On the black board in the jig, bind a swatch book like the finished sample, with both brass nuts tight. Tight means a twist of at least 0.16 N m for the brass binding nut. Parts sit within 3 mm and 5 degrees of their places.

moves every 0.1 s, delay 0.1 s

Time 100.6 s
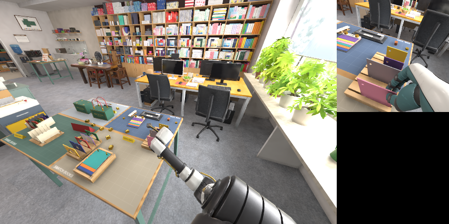C532 R482646391460590514537502593000t515539624i524552626m506553625r491540564l479539557e540629301 E454532

R500483499i498495499l500501499
R499473499r499501499l500501499
R499467500
R499460500
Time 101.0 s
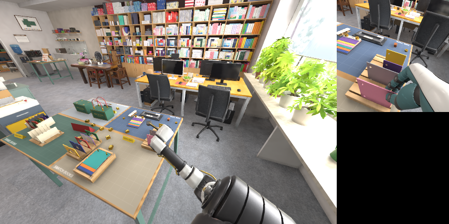C532 R483641391460591514538502593000t515538625i524552626m506553626r490540562l479540556e541628303 E454532

R500451500
R496448498498501502500
R489451495496503506500
R478466490492505513500
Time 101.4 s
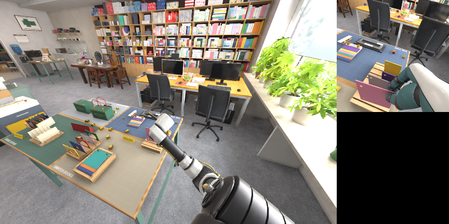C532 R482620391458590513539504592000t515538625i524551626m506553626r490541561l478540555e537622314 E454532

R467486485487508520500
R460501481483511524500
R457506479481513525500
R457505479481513525500
